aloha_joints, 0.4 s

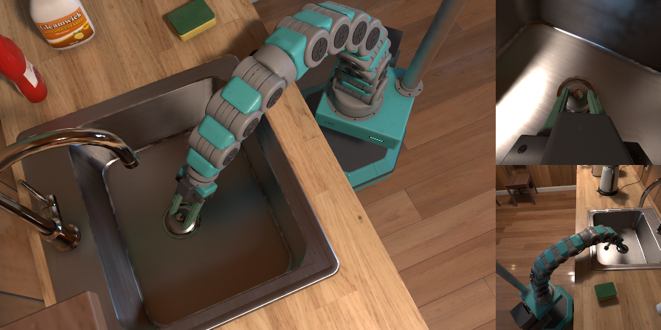R joints 11 8 8 16 -19 20 5, 678 -273 766, 53 -23 -82, -39 -92 0, 36. Torso joints 197. Camera 865 10 1775, -33 -17 -93, -38 93 -4
[0.187, 0.131, 0.148, 0.273, -0.328, 0.343, 0.095, 0.45, 0.197]

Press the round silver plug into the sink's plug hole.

[0.176, 0.130, 0.146, 0.257, -0.322, 0.365, 0.085, 0.59, 0.197]
